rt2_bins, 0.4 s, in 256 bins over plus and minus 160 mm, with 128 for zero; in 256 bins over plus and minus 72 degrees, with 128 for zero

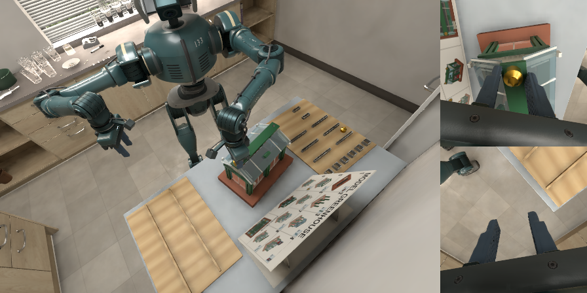R 371 -329 1092, 0 0 -100, 96 -27 0, 40. L 555 17 1033, 0 0 -100, -100 -6 0, 33. Base. Camera 907 -94 1641, -58 11 -81, 36 93 -13

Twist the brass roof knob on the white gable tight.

0 128 128 128 128 128 128 162 128 128 128 128 128 57 207 128 128 128
